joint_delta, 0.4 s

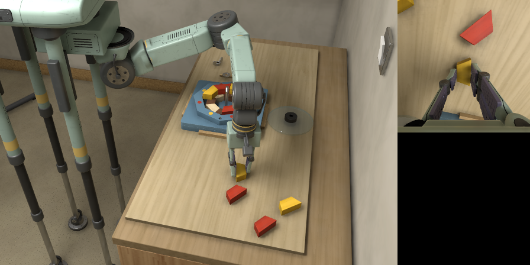R joints -18 107 87 101 72 90 -3, 638 -283 904, 0 0 -100, -99 -17 0, 29. Torso joints 614. Base. Camera 616 -1156 1771, -8 76 -65, 99 11 0

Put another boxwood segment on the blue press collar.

R497504496501496502496492 B500500500
